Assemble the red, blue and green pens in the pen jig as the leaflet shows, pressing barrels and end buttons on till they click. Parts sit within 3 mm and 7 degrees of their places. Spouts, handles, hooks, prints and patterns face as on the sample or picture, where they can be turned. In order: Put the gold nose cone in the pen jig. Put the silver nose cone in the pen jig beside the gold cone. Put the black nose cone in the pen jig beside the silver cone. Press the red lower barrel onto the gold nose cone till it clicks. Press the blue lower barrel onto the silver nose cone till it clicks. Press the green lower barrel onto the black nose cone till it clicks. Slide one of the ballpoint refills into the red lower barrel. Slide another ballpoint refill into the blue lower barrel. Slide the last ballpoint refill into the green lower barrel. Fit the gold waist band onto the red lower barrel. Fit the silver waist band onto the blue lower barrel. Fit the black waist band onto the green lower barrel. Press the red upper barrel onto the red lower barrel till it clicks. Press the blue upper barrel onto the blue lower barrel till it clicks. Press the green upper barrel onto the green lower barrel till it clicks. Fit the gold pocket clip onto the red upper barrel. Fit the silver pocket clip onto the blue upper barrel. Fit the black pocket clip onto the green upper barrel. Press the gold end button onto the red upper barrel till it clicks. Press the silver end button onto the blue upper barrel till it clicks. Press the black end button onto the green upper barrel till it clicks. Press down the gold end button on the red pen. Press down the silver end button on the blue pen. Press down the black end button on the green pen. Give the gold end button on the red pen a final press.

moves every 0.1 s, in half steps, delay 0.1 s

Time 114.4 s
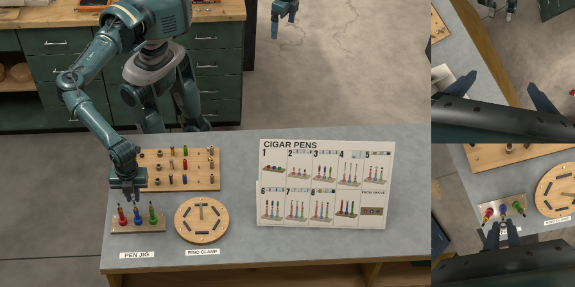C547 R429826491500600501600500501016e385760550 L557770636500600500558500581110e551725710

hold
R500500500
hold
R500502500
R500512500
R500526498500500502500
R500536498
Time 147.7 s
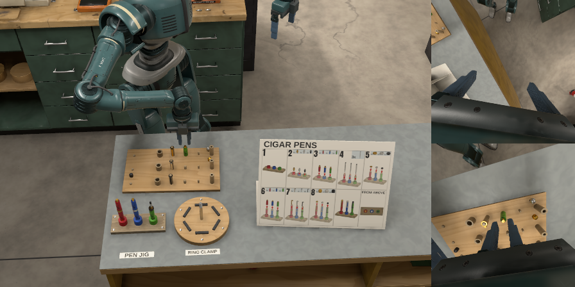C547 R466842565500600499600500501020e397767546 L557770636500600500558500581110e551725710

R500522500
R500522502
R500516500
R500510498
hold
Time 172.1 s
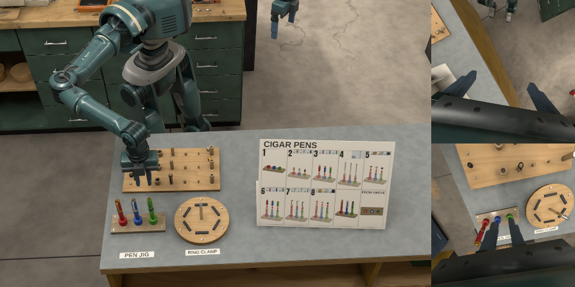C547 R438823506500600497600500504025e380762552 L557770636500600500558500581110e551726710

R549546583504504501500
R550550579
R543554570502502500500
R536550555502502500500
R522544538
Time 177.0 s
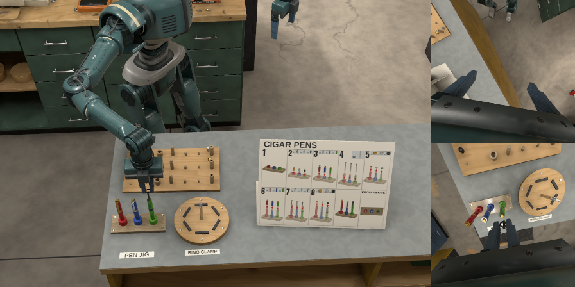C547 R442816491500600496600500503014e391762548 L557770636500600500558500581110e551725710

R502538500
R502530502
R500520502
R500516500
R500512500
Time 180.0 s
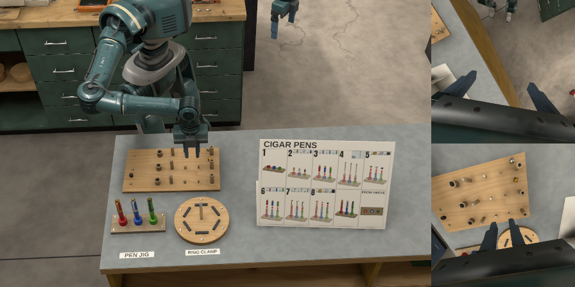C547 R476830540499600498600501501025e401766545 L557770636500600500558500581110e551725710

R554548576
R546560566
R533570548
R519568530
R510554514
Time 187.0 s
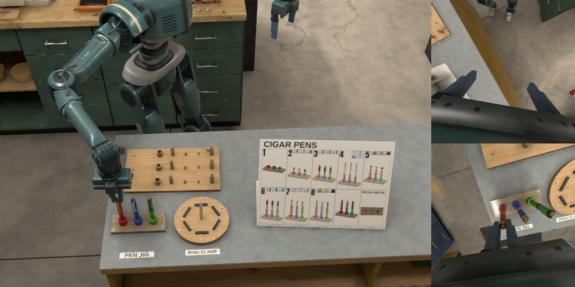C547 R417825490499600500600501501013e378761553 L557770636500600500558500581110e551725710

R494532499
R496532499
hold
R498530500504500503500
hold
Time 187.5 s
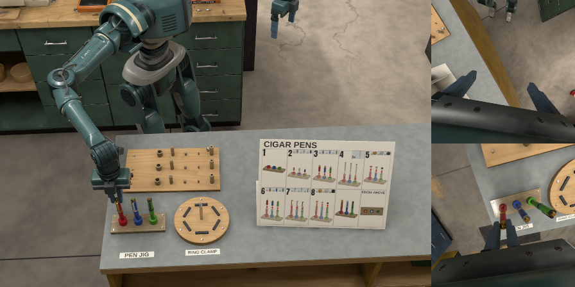C547 R416826490500600498600500501013e378761553 L557770637500600500558500581110e551725710

hold
R501516508498500502500
R502504514494500501500
R501502504500498502500
R502502490510498502500
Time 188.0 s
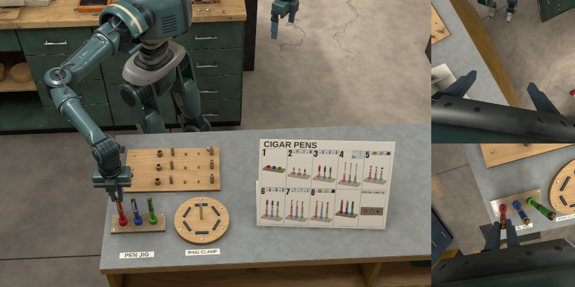C547 R417826492500600495600500501013e375761554 L557770636500600500558500581110e551726710

R502502488
R501502494504500501511
hold
hold
hold
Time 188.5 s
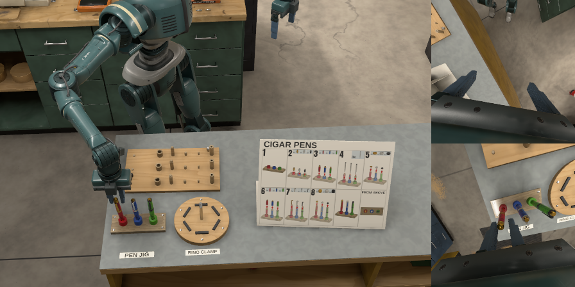C547 R417826490499600500600501501024e379762553 L557770636500600500558500581110e551725710

R500500500
R500492500
R502482502
R507464507
R517454519500496500500
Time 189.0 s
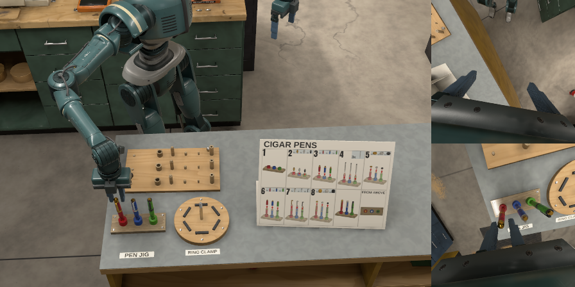C547 R417823490499600500600501501024e378761553 L557770636500600500558500581110e551725710

R536460540500492500500
R555474562500488500500
R566494578500486500500
R571510583500486500500
R575520585502484498500
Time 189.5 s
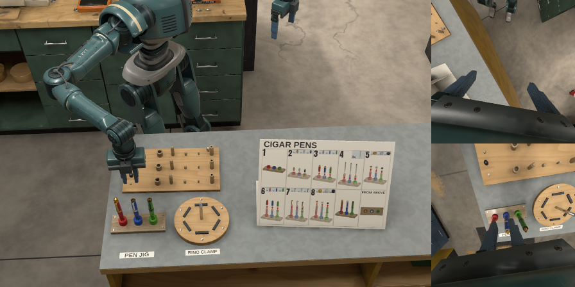C547 R429817504499600500599501510024e375760554 L557770636500600500558500581110e551725710

R575522583502484498500
R573522583502484500500
R573522583500484500500
R573524585500484500500
R571524583500484500500
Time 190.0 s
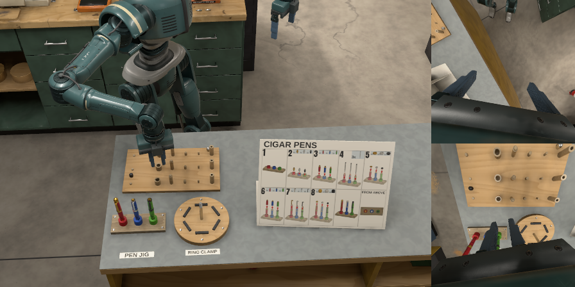C547 R449822526499600499597501524024e379762552 L557770636500600500558500581110e551725710

R571522583502484500500e548514480
R573522583502486498500e554516481
R573520583500486498500
R571524585500484500500
R571528583500484500500
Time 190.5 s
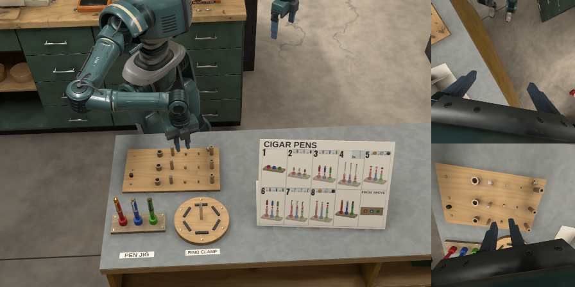C547 R468828548499600500593501537024e392767548 L557770636500600500558500581110e551725710

R572534581500484500500
R567544574500486500500
R558556566500488500500
R542566550500492500500
R529568531500494498500
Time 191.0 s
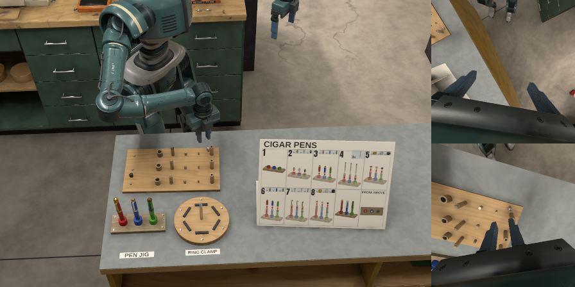C547 R485840567498600499587502549024e413777546 L557770636500600500558500581110e551725710

R514556514
R505536505
R502520502
R500510500
hold
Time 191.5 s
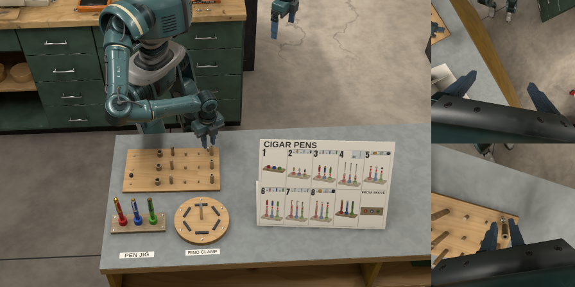C547 R487851570499600499586501550024e418783548 L557770636500600500558500581110e551725710

hold
hold
R498508500
R498518500
R498528500
R500528500
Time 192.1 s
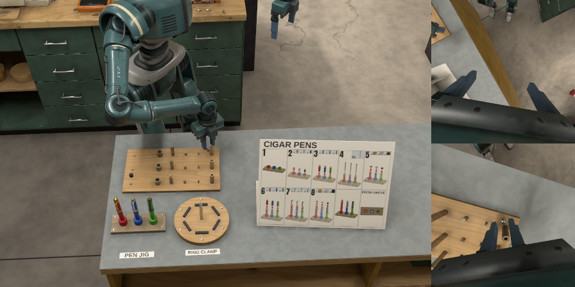C547 R487853570499600500586501550024e418784548 L557770636500600500558500581110e551725710

R500522500
R500512500
R500506500
hold
hold
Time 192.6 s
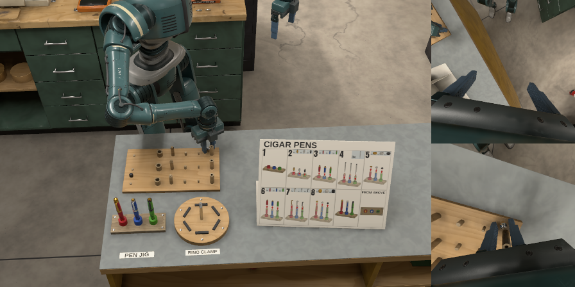C547 R487857570499600500586501550024e418785549 L557770636500600500558500581110e551725710

R500500500500498500476
hold
hold
hold
hold
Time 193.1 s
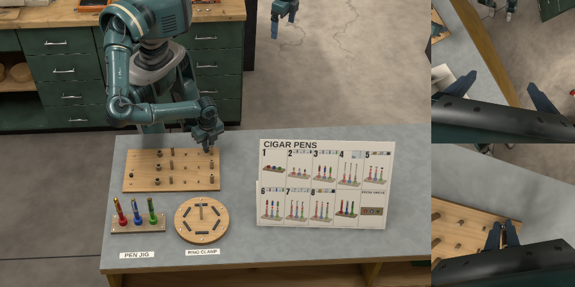C547 R487858570499600500586501551013e418785549 L557770636500600500558500581110e551725710

hold
R500490500
R500476500
R500450500e497476491
R496428497e494466489
R490410486500504500500e484458487
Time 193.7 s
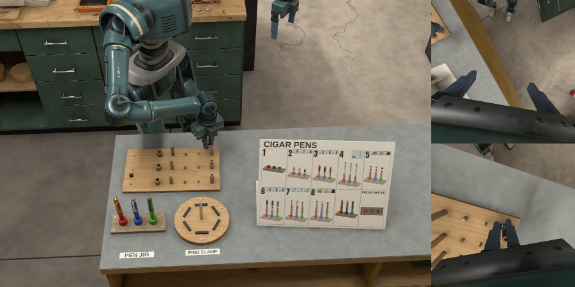C547 R487850570499600499586501551013e418783548 L557770636500600500558500581110e551725710

R480402472500506500500
R464412449500510502500
R449430431502512502500
R441452417502516500500
R436466408500518500500
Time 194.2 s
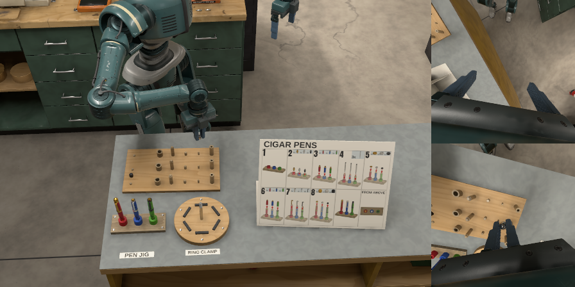C547 R478829558499600500590501544013e408772545 L557770636500600500558500581110e551725710

R433476404500518500500
R431478403500518500500
R432480406498518500500
R432480406498518502500
R433480404500518502500
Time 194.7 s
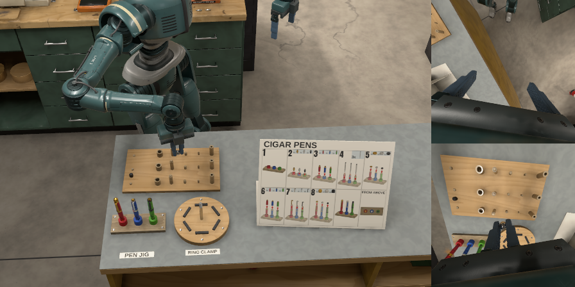C547 R461822534499600500596501529013e390765548 L557770636500600500558500581110e551725710

R433480404500518500500
R431478403498516500500
R431478405498516500500
R431482405500518500500
R432486406500518502500
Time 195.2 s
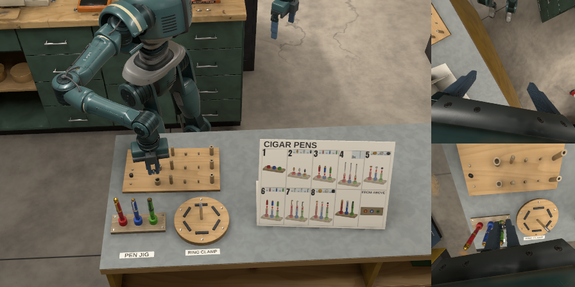C547 R443817509500600500599500514013e382762551 L557770636500600500558500581110e551725710

R439498413498516502500
R448510424498514502500
R466518450498510500500
R482522473
R494518489
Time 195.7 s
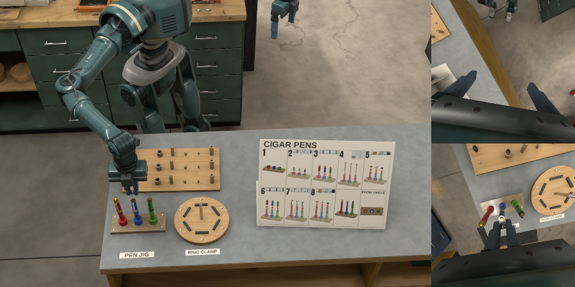C547 R430818490500600500600500502013e385763550 L557770636500600500558500581110e551725710

R499510496
R500504500
hold
hold
hold
R501506504
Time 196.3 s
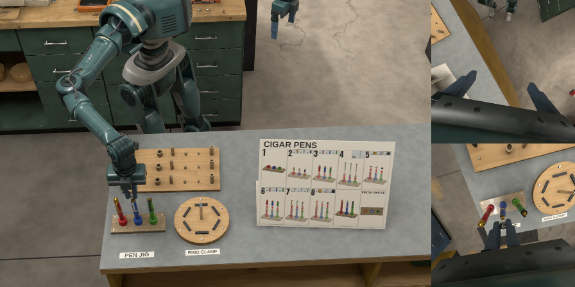C547 R429820490499600500600501502013e385764550 L557770636500600500558500581110e551725710

R501514508500502500500
R501516508
R499514504
R500512500
R500512500
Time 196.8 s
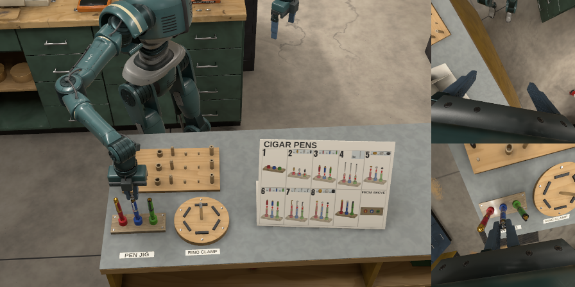C547 R429823491499600500600501501013e384764550 L557770636500600500558500581110e551725710

R500510500
R500508500
R502508500
R502510500
R500514500
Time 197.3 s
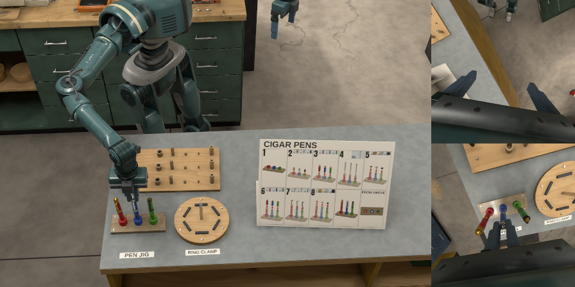C547 R429825491499600500600501501013e385764550 L557770636500600500558500581110e551725710

R498522500
R496528499
R494532499
hold
R496532501
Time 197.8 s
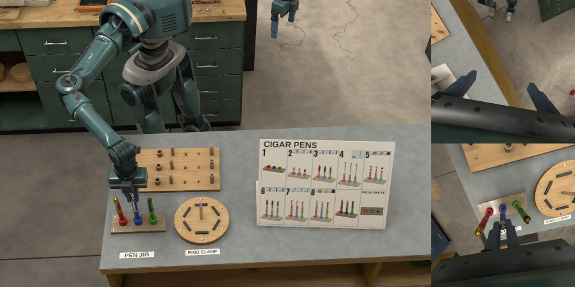C547 R429826491500600498600500500013e384764550 L557770636500600500558500581110e551725710

hold
hold
R501516508497498504500
R502506512495498503500
R502504502502500502500
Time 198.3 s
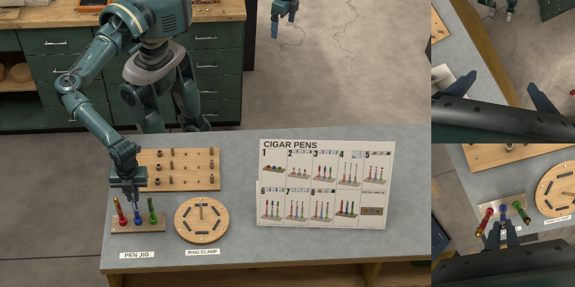C547 R429826492499600496600501501013e383764551 L557770636500600500558500581110e551725711

R499502492510500502500
R502502490
R501504494504500501511
hold
hold
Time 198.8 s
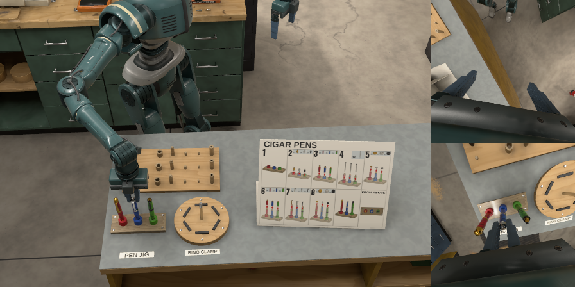C547 R429826491499600500600501501016e385765550 L557770636500600500558500581110e551725710

hold
R500500500
R500494500
R500482502
R499460506
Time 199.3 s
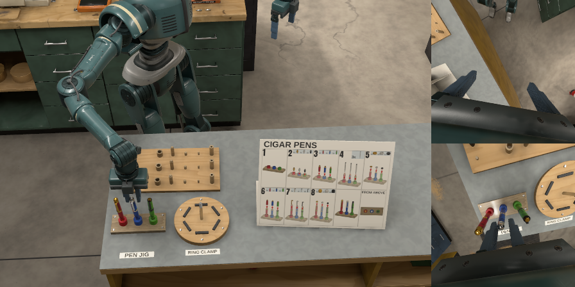C547 R429825491499600500600501501024e386765550 L557770636500600500558500581110e551725710

R498446512
R492450533
R487468557
R481500578
R479528592
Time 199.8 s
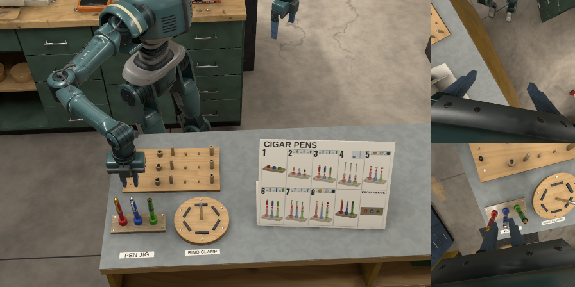C547 R427815499499600500600501501024e379761553 L557770636500600500558500581110e551725710

R478548596e437474540
R478556596e445478540
R478560594e455480537
R479564590e462484532
R480572584e476484524
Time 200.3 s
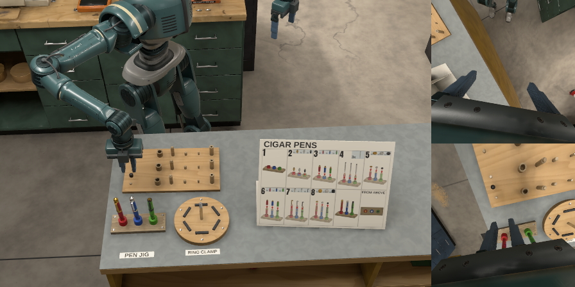C547 R422828524498600500600502501024e364755563 L557770636500600500558500581110e551725710

R486574575e483488515
R486576561
R491568541
R494556523
R498536510
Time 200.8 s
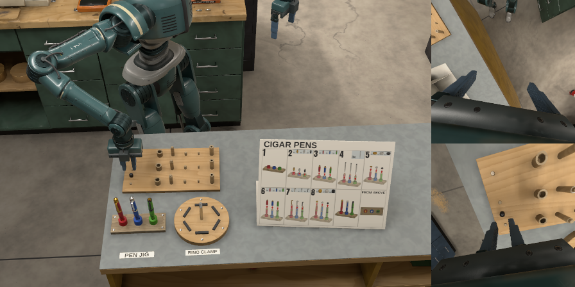C547 R418845539498600500600502501024e361753566 L557770636500600500558500581110e551725710

R500520502
R500510500
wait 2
R500500500
hold
R500502500
R500508500
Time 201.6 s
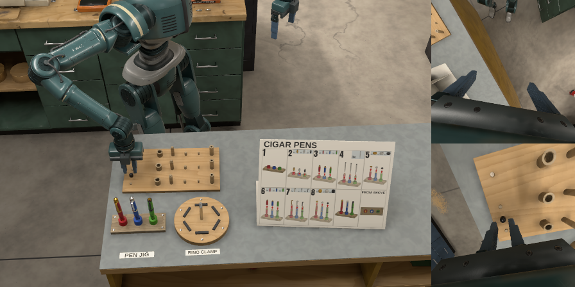C547 R418850540498600500600502501024e362754564 L557770636500600500558500581110e551725710

R500518500
R500526500
R500528500
R500522500
R500514500
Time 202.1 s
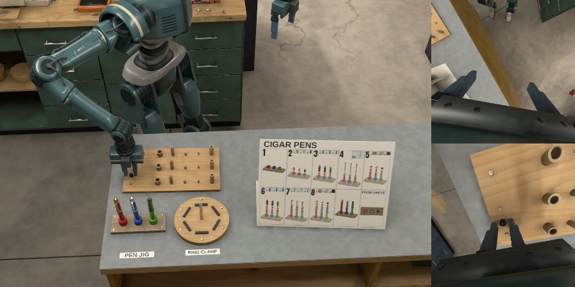C547 R418855540498600500600502501024e364755562 L557770636500600500558500581110e551725710

hold
hold
R500500500500500500476
hold
hold
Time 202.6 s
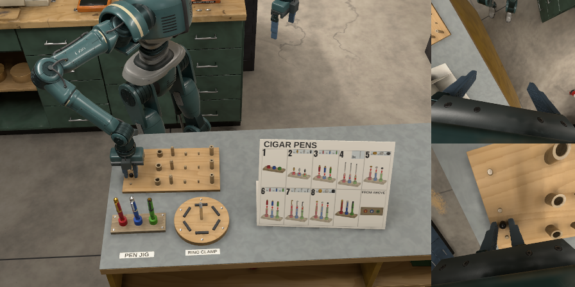C547 R418857540498600500600502501024e365756562 L557770636500600500558500581110e551725710

hold
hold
hold
R500492500
R500480500
R501460496
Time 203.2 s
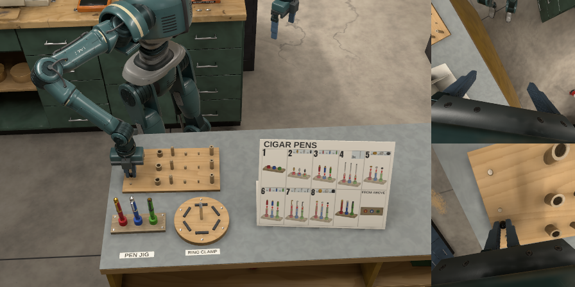C547 R418856540498600500600502501013e365756562 L557770636500600500558500581110e551725710

R503440492
R510424477
R519416461
R528420440
R534430429
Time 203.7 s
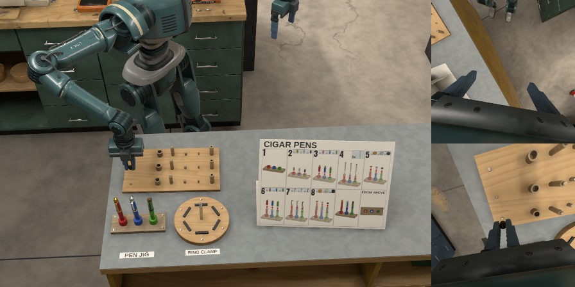C547 R421838534499600500600501501013e361752565 L557770636500600500558500581110e551725710

R540442419
R543448414
R543454412498500500500
R543454410
R544458408
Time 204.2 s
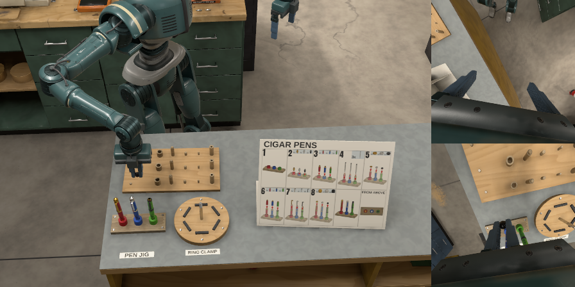C547 R431824512499600500600501501013e371758557 L557770636500600500558500581110e551725710

R543464410
R538478419
R531492432e569510475
R520506455e547504485
R510514473e525504494
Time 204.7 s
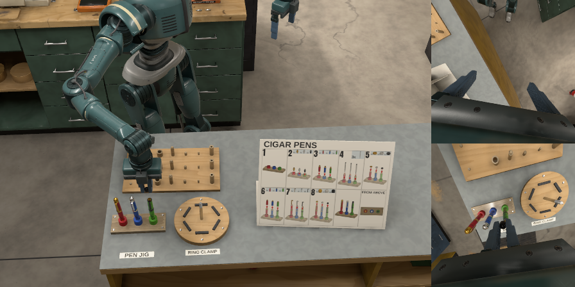C547 R441818492499600501600501501013e391764548 L557770636500600500558500581110e551725710

R504516488e511502498
R501510496
hold
hold
R499508504
R499514506
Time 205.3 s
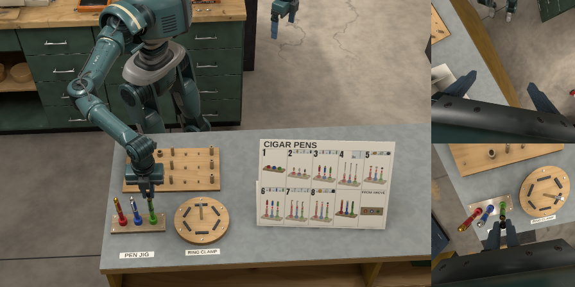C547 R442820490499600500600501501013e394764547 L557770636500600500558500581110e551725710

R499516506
R498514502
R500512500
R500510500
R500510500
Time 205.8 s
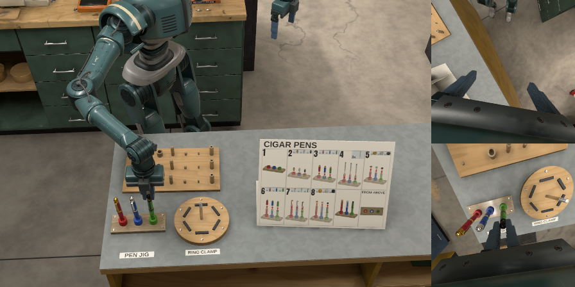C547 R442824491499600500600501501013e394765547 L557770636500600500558500581110e551725710

R500508500
R500508500
R500510502
R498516502
R496524501
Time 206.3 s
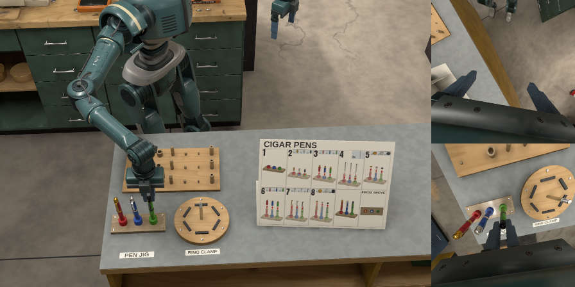C547 R442825491499600500600501501013e394766547 L557770636500600500558500581110e551725710

R494530499
R494536499
hold
hold
hold
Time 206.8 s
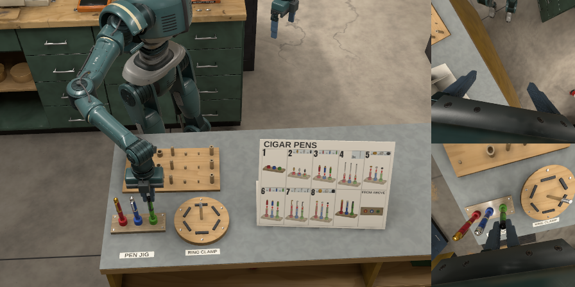C547 R441826491500600499600500501013e393766547 L557770637500600500558500581110e551725710

R499518508498498502500
R500506514494500501500
R502504502500500502500
R502504490510500502500
R502504490
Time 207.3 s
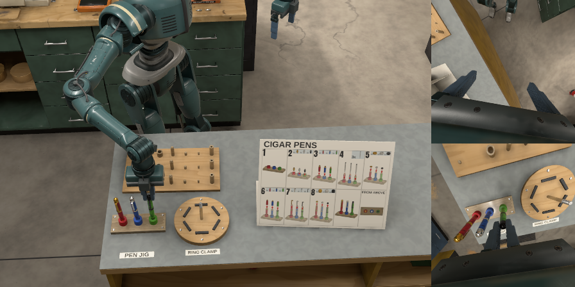C547 R442826492500600498600500501013e391765548 L557770636500600500558500581110e551726710

R501504496504500501511
hold
hold
hold
R500498500
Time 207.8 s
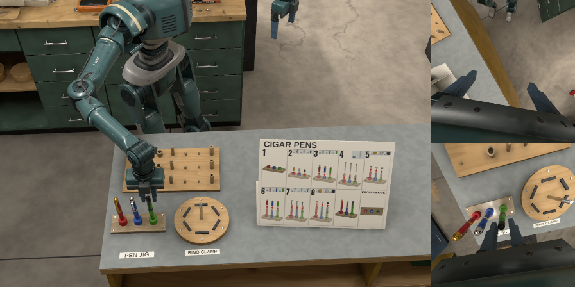C547 R442827491499600501600501501024e394766547 L557770636500600500558500581110e551725710

R500490500
R500480500500500500536
R498460500
R494442499
R482434499498500500500
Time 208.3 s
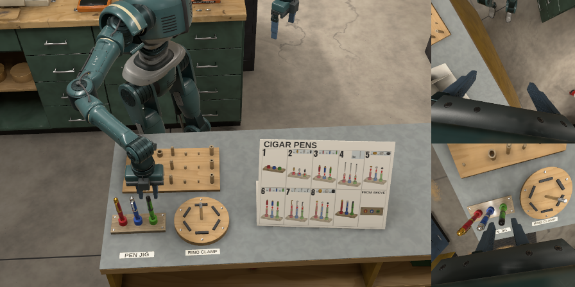C547 R441821491499600501600501501039e394765547 L557770636500600500558500581110e551725710

R470440499
R453458500
R447474499
R458486499
R476494500
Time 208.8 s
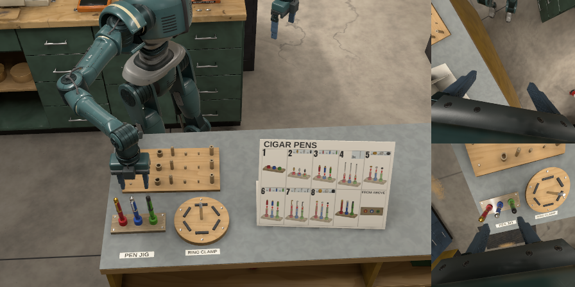C547 R431809491499600500600501501060e387761549 L557770636500600500558500581110e551725710

R490500500
hold
hold
hold
R492506499500500500464
R480514499
